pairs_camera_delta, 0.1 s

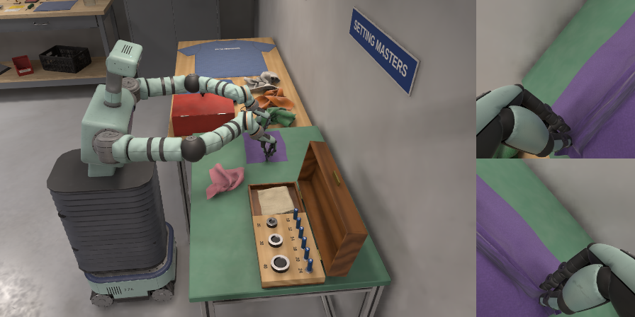R 130 -23 1631, 2 80 60, 100 -5 4, 0, tips 12 31 105, 20 41 105, 3 41 105. L 121 -143 1791, 2 80 60, -100 3 -1, 0, tips 12 -31 105, 18 -41 105, 3 -40 105. Base. Camera 1847, -2 -80 -60

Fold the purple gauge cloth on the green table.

R: position x=-1 y=-15 z=-12 rotation rx=-0.1 ry=+0.0 rz=+0.0 thumb thumb_x=+1 thumb_y=+14 thumb_z=-5 index index_x=-3 index_y=-9 index_z=-4 middle middle_x=+1 middle_y=-4 middle_z=-2 | L: position x=-1 y=-16 z=-11 rotation rx=+0.0 ry=+0.0 rz=+0.1 thumb thumb_x=+1 thumb_y=-12 thumb_z=-5 index index_x=-1 index_y=+9 index_z=-4 middle middle_x=+0 middle_y=+3 middle_z=-1 | base forward=+0 left=+0 turn_left=+0.0
